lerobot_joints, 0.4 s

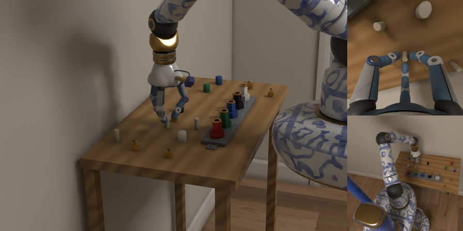R joints -33 47 -46 104 44 49 -70, 525 -8 37, 0 0 -100, 82 57 0, 23, tips 0 -20 147, 17 10 146, -16 10 146. Torso joints 510. Base. Camera -12 1306 625, 34 -86 -38, -93 -35 -3
{"j1.pos": -32.8, "j2.pos": 47.0, "j3.pos": -45.9, "j4.pos": 103.9, "j5.pos": 44.2, "j6.pos": 48.6, "j7.pos": -69.6, "grip.pos": 16, "thumb_x.pos": 0.0, "thumb_y.pos": -20.2, "thumb_z.pos": 146.6, "index_x.pos": 16.8, "index_y.pos": 10.0, "index_z.pos": 146.2, "middle_x.pos": -16.4, "middle_y.pos": 9.5, "middle_z.pos": 146.3, "t1.pos": 510.4, "forward.pos": 0.0, "left.pos": 0.0, "turn_left.pos": 0.0}

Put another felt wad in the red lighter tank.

{"j1.pos": -32.6, "j2.pos": 47.1, "j3.pos": -45.5, "j4.pos": 104.1, "j5.pos": 44.5, "j6.pos": 48.1, "j7.pos": -69.9, "grip.pos": 16, "thumb_x.pos": 0.0, "thumb_y.pos": -20.3, "thumb_z.pos": 146.6, "index_x.pos": 16.2, "index_y.pos": 9.5, "index_z.pos": 146.2, "middle_x.pos": -16.2, "middle_y.pos": 9.2, "middle_z.pos": 145.9, "t1.pos": 510.4, "forward.pos": 0.0, "left.pos": 0.1, "turn_left.pos": 0.0}
